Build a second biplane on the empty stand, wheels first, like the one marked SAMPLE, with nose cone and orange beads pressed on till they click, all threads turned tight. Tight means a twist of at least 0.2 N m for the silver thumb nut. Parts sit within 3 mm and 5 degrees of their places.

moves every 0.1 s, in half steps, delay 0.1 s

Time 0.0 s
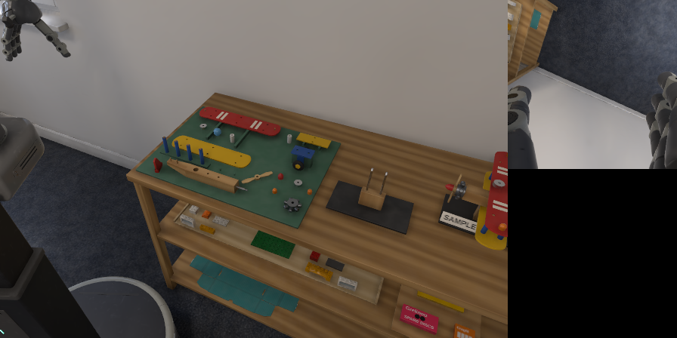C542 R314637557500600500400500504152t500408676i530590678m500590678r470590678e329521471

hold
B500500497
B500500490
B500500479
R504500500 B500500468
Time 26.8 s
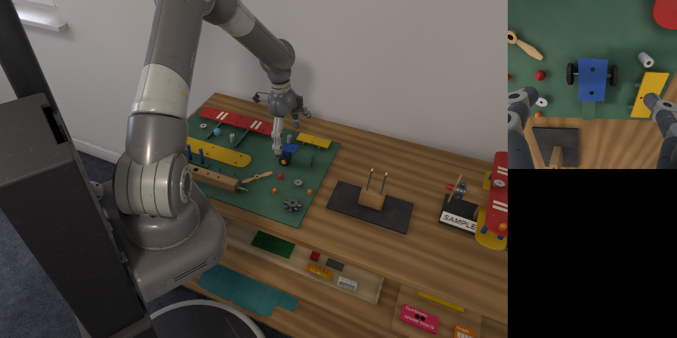C542 R526690504515599494544499590136t500418676i530626656m500578678r470623659e465559451

Rt500507500m500489500
Rt500507500m500489500
Rt500507500m500489500
Rt500507500m500489500
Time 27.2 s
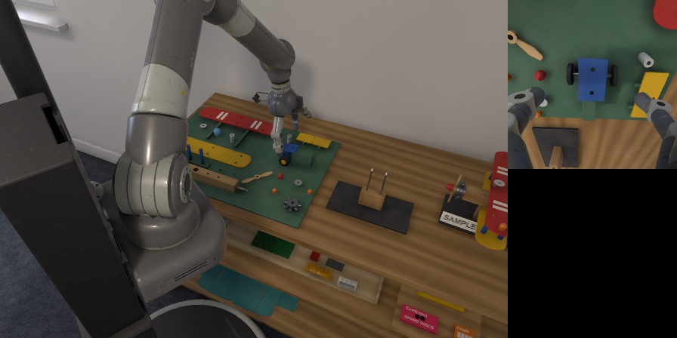C542 R526690504515599494544499590115t500427676i530625657m500565678r470623659e465559451

Rt500508500m500489500
Rt500509500m500489500
Rt500509500m500488500
Rt500509500m500488500
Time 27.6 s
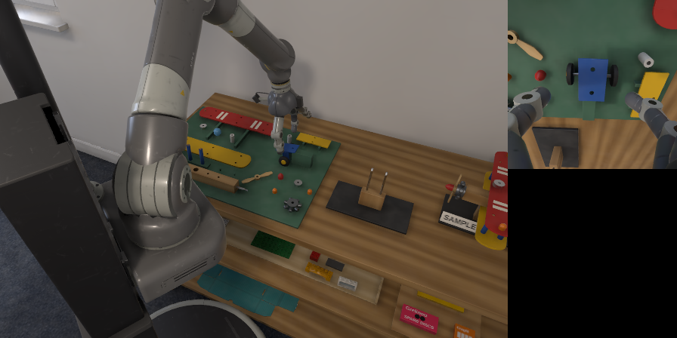C542 R526690504515599494544499590094t500434676i530625657m500552678r470623659e465559451

Rt500509500m500489500
Rt500509500m500495500
Rt500509500m500496500
Rt500510500
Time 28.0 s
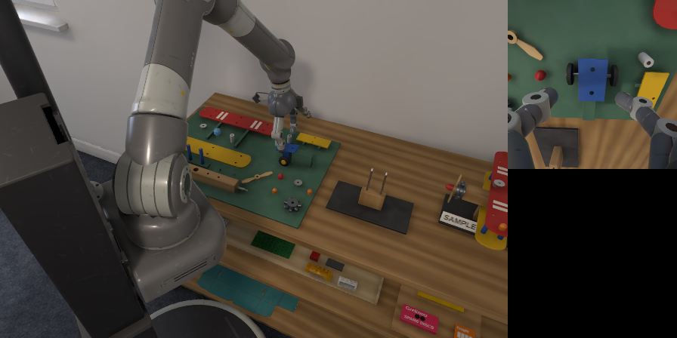C542 R526690504515599494544499590075t500443676i530625657m500541678r470623659e465559451

Rt500511500
Rt500511500
Rt500502499i500499501m500494499r500501499
Rt500501500i500499500m500499500r500502498
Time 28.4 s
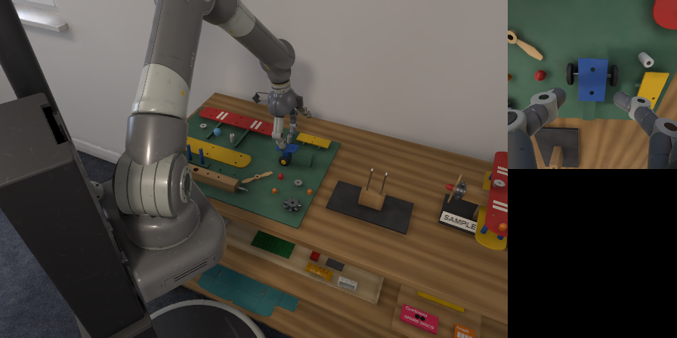C542 R526690504515599494544499590062t500454676i530625657m500538678r470623659e465559451

Rt500502499m500498499
Rt500504500i500501499m500502500r500503497
Ri500505496
R502500498i500505496r500504496
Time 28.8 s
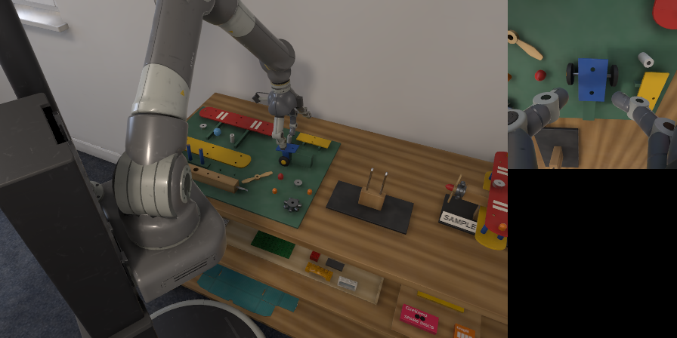C542 R526690504515599494544499590055t500457676i530620661m500536678r470622659e465559451

hold
R502500498
R502500500
R502502500502500500500
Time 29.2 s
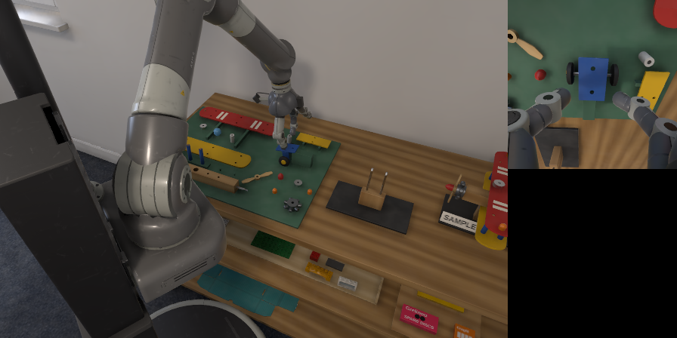C542 R526691504515599494544499590054t500460676i530624658m500537678r470622659e465559451

R502502498
R502500498
R502500500500498498500
R502500500
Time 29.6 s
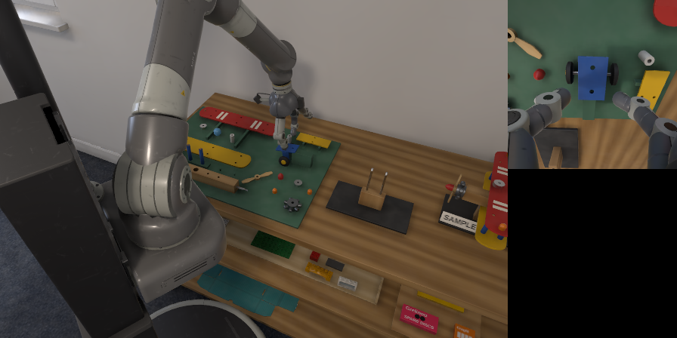C542 R527691504515599495544498590054t500460676i530623658m500537678r470622659e466559451

R502500498
hold
R502500498
R502500500502500500500
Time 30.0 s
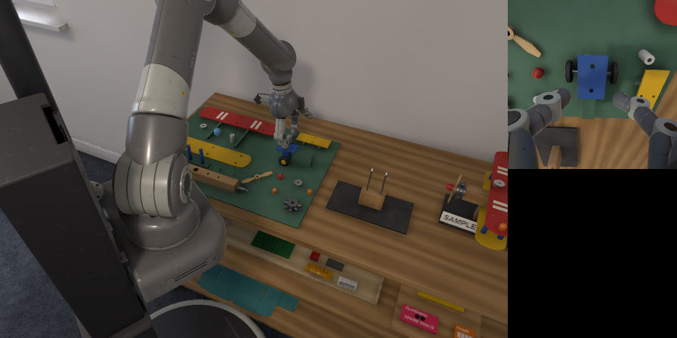C542 R527691503516599495543498590054t500460676i530623658m500537678r470622659e465559451

R502500500
R502500498
R502502498
hold
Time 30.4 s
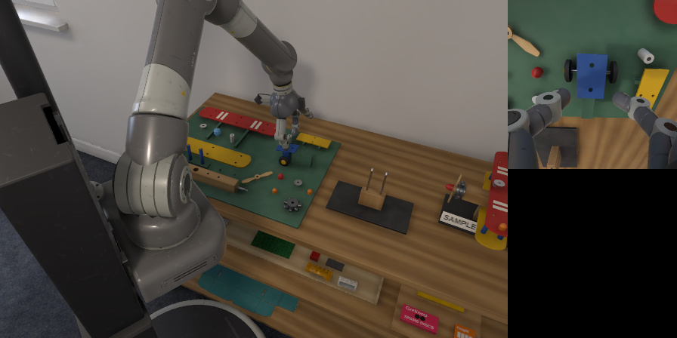C542 R528691503516599496543497590054t500460676i530623658m500537678r470622659e466558451

hold
R502500498
hold
R502500498
